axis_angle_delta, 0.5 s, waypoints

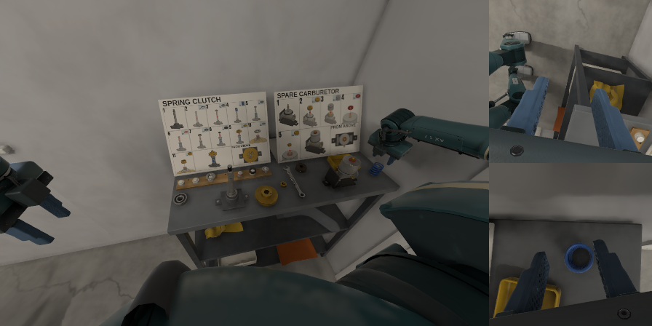R 345 -722 86, 5 -50 -87, -100 -7 -1, 46. L 395 260 196, -1 0 -100, 98 -19 -1, 46. Base. Camera 106 -32 505, 68 -28 -68, -39 -92 0

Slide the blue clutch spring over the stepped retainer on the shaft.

right position: -0.5 0.0 -4.6
left position: 0.0 0.0 0.0; rotation: 0.76 0.46 0.45 0.1
base: 0.0 0.0 0.0
